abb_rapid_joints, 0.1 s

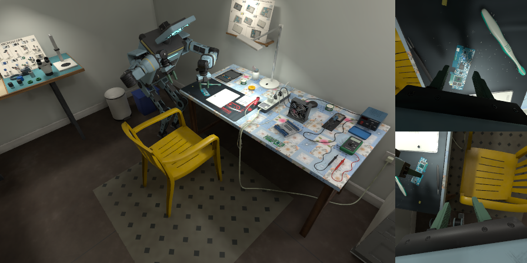R joints 131 55 -70 141 92 -97 -106, 402 -198 175, 34 7 -94, 20 -98 -1, 50. L joints 115 14 -78 89 80 -100 45, 528 20 45, 0 1 -100, 48 88 0, 56. Torso joints 275. Base. Camera 1619 -1244 1035, -52 54 -66, 76 65 -6
T_ROB_R: MoveAbsJ [130.8,55.4,-69.9,141.1,91.5,-97.2,-105.9], vmax, fine, tool0;
T_ROB_R: g_MoveTo 50.4;
T_ROB_L: MoveAbsJ [115.0,13.6,-77.9,88.6,79.8,-99.7,44.7], vmax, fine, tool0;
T_ROB_L: g_MoveTo 55.5;
Set_torso [274.9];
Set_base [0.0,0.0,0.0];

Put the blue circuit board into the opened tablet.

T_ROB_R: MoveAbsJ [130.7,55.3,-69.9,141.1,91.5,-97.2,-105.8], vmax, fine, tool0;
T_ROB_L: MoveAbsJ [114.5,13.5,-78.2,88.3,79.6,-99.6,44.0], vmax, fine, tool0;
Set_base [0.0,0.2,0.0];
